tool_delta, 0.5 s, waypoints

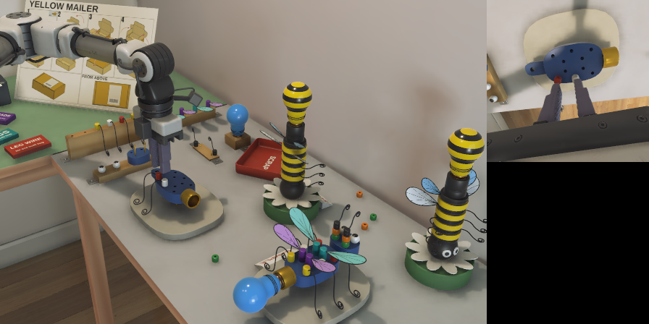R -171 612 1023, 0 100 -1, 65 -1 -76, 22. Base. Camera 1493, 0 51 86, 100 0 0

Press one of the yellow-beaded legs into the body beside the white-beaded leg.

R510376494500502438501 B499500500
